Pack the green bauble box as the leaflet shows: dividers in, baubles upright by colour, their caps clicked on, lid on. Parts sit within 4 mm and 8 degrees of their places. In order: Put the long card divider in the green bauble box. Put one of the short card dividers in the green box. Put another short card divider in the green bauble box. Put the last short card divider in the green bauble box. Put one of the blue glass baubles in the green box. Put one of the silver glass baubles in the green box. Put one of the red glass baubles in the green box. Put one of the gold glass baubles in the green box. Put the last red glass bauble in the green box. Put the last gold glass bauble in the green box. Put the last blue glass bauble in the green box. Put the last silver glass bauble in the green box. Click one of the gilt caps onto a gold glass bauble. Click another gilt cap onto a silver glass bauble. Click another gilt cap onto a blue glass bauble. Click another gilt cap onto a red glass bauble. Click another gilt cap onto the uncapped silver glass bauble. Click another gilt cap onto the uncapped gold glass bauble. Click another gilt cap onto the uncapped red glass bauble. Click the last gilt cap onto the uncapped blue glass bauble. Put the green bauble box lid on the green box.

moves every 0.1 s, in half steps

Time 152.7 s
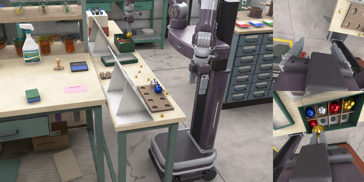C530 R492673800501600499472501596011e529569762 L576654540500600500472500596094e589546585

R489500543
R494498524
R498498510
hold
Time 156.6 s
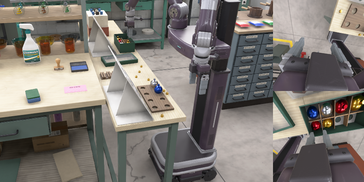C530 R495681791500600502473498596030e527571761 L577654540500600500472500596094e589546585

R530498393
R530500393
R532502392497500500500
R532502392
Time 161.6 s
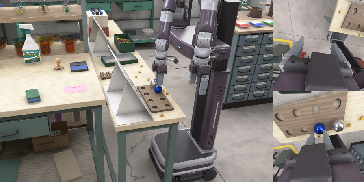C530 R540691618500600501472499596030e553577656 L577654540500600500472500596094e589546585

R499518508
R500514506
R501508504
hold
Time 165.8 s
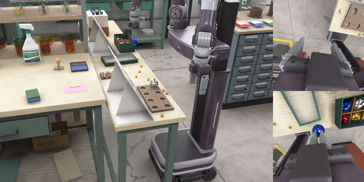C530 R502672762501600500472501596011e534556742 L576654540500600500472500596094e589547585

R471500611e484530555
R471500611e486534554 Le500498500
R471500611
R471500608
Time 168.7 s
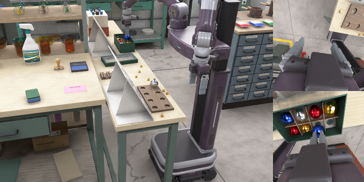C530 R487687819501600500473500596011e525591774 L576654540500600500472500596094e589547585

R502562499
R502542499
R503522500
R503508500
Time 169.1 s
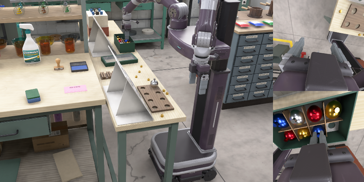C530 R487695819501600500473500596011e524598775 L576654540500600500472500596094e589547585

R502502499
hold
hold
R502500499500500500511
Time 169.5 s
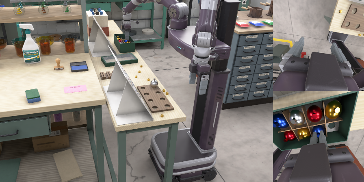C530 R487695819501600501473500596011e524598775 L576654540500600500472500596094e589547585

hold
hold
hold
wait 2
R502464499
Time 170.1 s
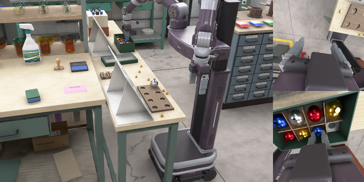C530 R487695819501600501473500596022e524598775 L576654540500600500472500596094e589547585

R503434495500500500508
R510426471
R518438440e510408468 Le498500501
R524462417500500500500
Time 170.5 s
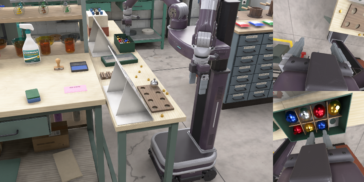C530 R489682813500600501473499596030e526583770 L576654540500600500472500596094e589547585

R528484400
R530498393
R532500392
R532500392
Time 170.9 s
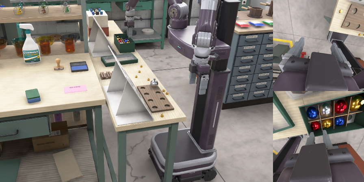C530 R494680791500600502473498596030e527570759 L576654540500600500472500596094e589547585

R530500393
R532500392
R530502393
R530504393
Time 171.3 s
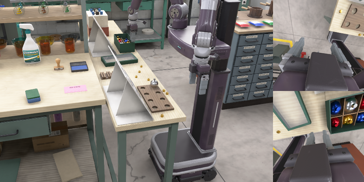C530 R500681768500600502473498596030e528562748 L576654540500600500472500596094e589547585

R530504393
R532506392
R532506392
R531506395
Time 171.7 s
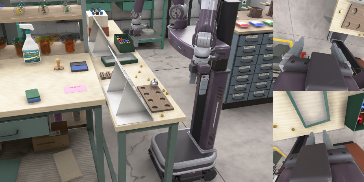C530 R506682746500600502473498596030e529559735 L576654540500600500472500596094e589547585

R531506395
R530506393
R530508393
R533508393
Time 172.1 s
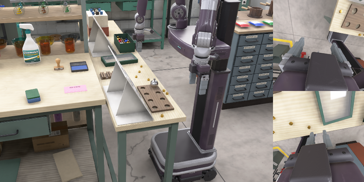C530 R512683723500600503473498596030e530558720 L576654540500600500472500596094e589547585

R532506392
R532506392
R533508393494500500500
R533510393
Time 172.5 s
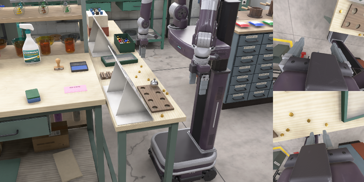C530 R518684700500600503473498596030e534559704 L577654540500600500472500596094e589547585

R533508393
R533506393
R533506393
R533506393
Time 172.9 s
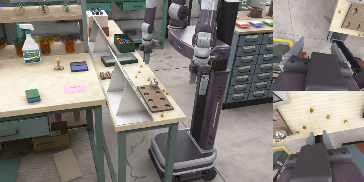C530 R523686678500600502473498596030e538561688 L576654540500600500472500596094e589547585

R533506393
R531506395
R531506395
R531506395
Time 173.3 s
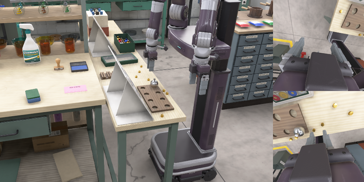C530 R529688655500600502473498596030e544565675 L577654540500600500472500596094e589547585

R530506399
R527504417
R519502436
R513500460
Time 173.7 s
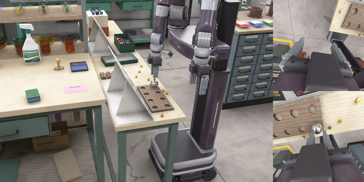C530 R534689637500600502473498596030e549570665 L577654540500600500472500596094e589547585

R508500478
hold
hold
hold
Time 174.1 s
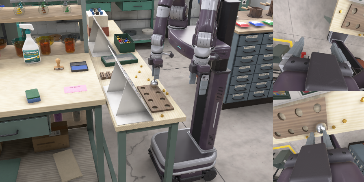C530 R535689634500600501473499596030e550571664 L577654540500600500472500596094e589547585

hold
hold
R501498504
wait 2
R500500503
hold
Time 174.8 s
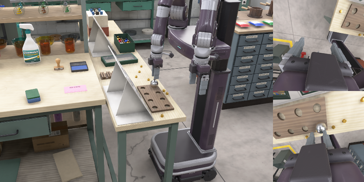C530 R535689634500600501473499596030e550570664 L577654540500600500472500596094e589547585

hold
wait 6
R498508510
R496518517500498500500
R497522515
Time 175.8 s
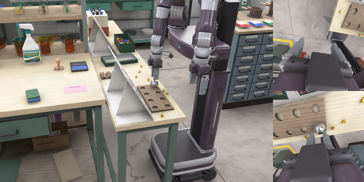C530 R534691636500600501472499596030e549572664 L577654540500600500472500596094e589547585

R499518508
R501514504
hold
R501502502
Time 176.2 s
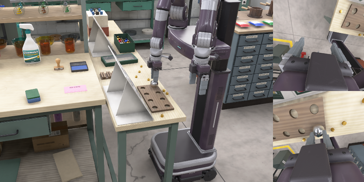C530 R534694636500600501472499596030e548574663 L577654540500600500472500596094e589547585

R500500503499500498480
hold
hold
R501498502500500500497
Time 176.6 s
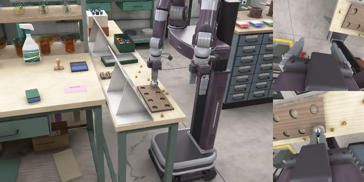C530 R534695636501600501472500596011e547574663 L576654540500600500472500596094e589547585

hold
hold
R501478502
R501454502
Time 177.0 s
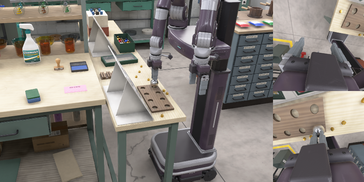C530 R534691636501600501472500596011e548573664 L576654540500600500472500596094e589547585

R501432502
R500420503
R500426503
R503444503
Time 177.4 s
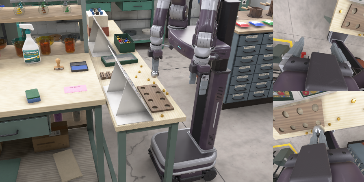C530 R534676636501600500472500596011e551562670 L577654540500600500472500596094e589547585

R501464502
R500480500
hold
hold
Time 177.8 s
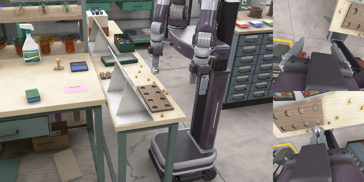C530 R534673636501600501472499596011e552559672 L577654540500600500472500596094e589547585

R500498503
hold
B500499500
B498491500
B496476500
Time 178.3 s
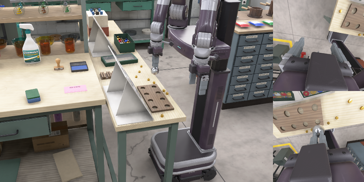C530 R534673638501600502472499596011e552559674 L576655541500600500472500596094e589547587

R502498509498500501500 B493461500
R500496516 B492452500
B491449500
B492454500
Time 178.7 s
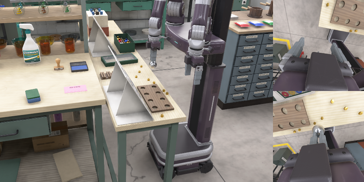C530 R532673661501600500472500596011e550558694 L574654565500600499473501596094e587546607

B494465500
B497481500
hold
hold
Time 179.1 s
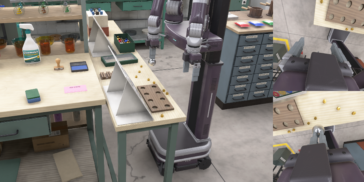C530 R531673667500600501472500596011e549559703 L573654570500600500472500596094e586547616

hold
hold
hold
R497478515
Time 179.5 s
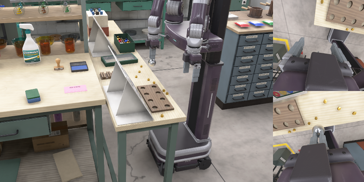C530 R531672667501600501472499596011e549558703 L573654570500600500472500596094e586547616

R494460524
R486468551
R477486585
R470498604
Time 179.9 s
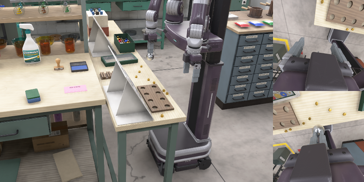C530 R527667680501600500472500596011e549552712 L574655570500600500472500596094e586547616

R468502611
R468504608
R470504607
R468504608
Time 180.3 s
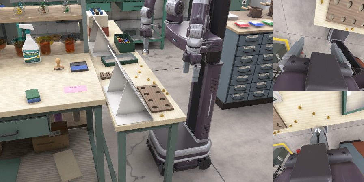C530 R521668702501600499472501596011e546549723 L573654570500600500472500596094e586547615

R468504608
R468504608
R470504610504500502500
R470502610
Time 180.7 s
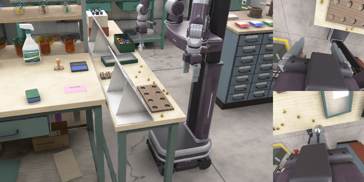C530 R514669725501600499472501596011e542548735 L573654570500600500472500596094e586547615

R468502608
R468504608
R470504610
R468504611
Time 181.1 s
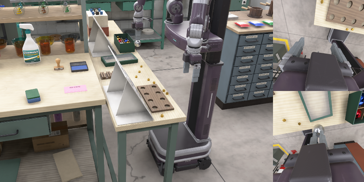C530 R508669748501600499472501596011e538549746 L573654570500600500472500596094e586547615

R468504611
R468502608
R468502608
R468504608
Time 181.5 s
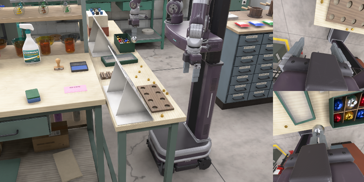C530 R501670770501600499472501596011e533551758 L573654570500600500472500596094e586547615

R470504610
R470502610
R468502608
R468504608
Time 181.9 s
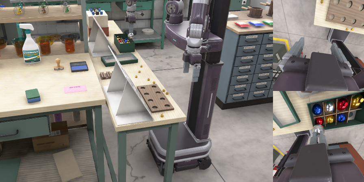C530 R495671793501600499472501596011e529556771 L573654570500600500472500596094e586547615

R470504607
R470502607
R470502610
R470502607
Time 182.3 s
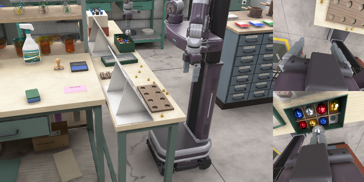C530 R489672816501600499472501596011e526563783 L573654570500600500472500596094e586547615

R470502601
R476502583
R482502562504502502500
R490500540
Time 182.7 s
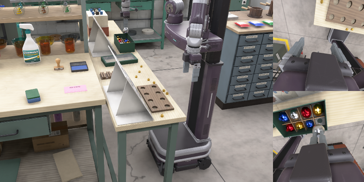C530 R484672832501600500473500596011e523572793 L573654570500600500472500596094e586547615

R495500522
R499500508
R500498503
hold
hold
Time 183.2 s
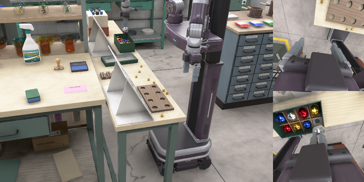C530 R483673834500600501473499596011e523574794 L573654570500600500472500596094e586547615

hold
hold
R502498496
hold
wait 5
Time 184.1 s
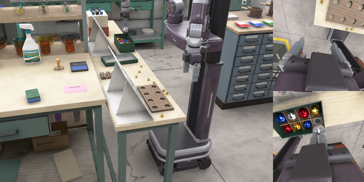C530 R483673833500600501473499596011e523573794 L573654570500600500472500596094e586547615

R502518499500498500500
R500540497
R499560498
R500570500
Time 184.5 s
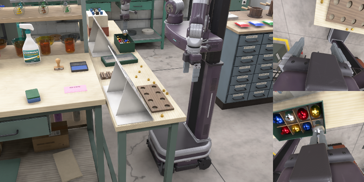C530 R483681833501600501472500596011e521578795 L573654570500600500472500596094e586547615

R500570500
R502562499
R503542500
R503522500
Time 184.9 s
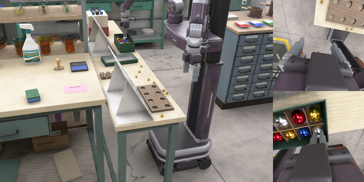C530 R483694833501600500472500596011e519588797 L573654570500600500472500596094e586547615

R503506500
R502500499
hold
hold
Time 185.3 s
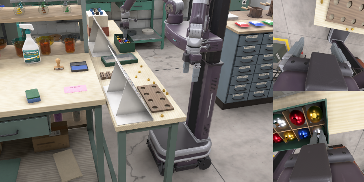C530 R483695833500600501472499596011e518589798 L573654570500600500472500596094e586547615

R502498499500500500511
hold
hold
hold
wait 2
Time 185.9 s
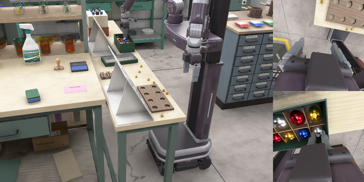C530 R483695833501600501472499596022e518589798 L573654570500600500472500596094e586547615

R503468500
R503436495500500500491
R510428468
R516440439
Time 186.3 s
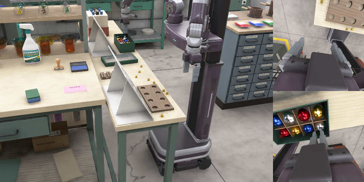C530 R484683829500600501472499596013e520580794 L573654570500600500472500596094e586547615

R524462414
R530486396
R532498389
R533500391
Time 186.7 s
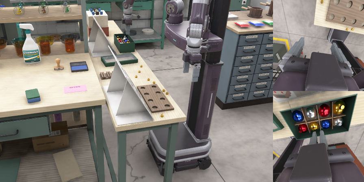C530 R490680807500600502472498596013e523568783 L573654570500600500472500596094e586547615

R532500392
R532502389
R530502390
R530502390
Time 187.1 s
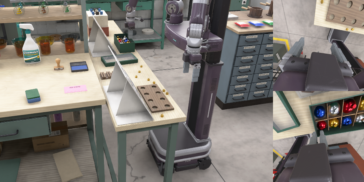C530 R496681784500600502472498596013e524562770 L573654570500600500472500596094e586547615

R532506389
R532514389
R532520392
R531524395
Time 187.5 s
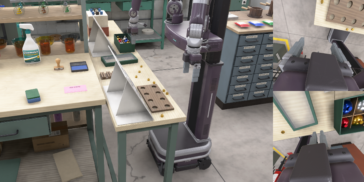C530 R501684760500600502472498596013e524560757 L573654570500600500472500596094e586547615

R530530396
R531536395496500501500
R531536395
R531536395
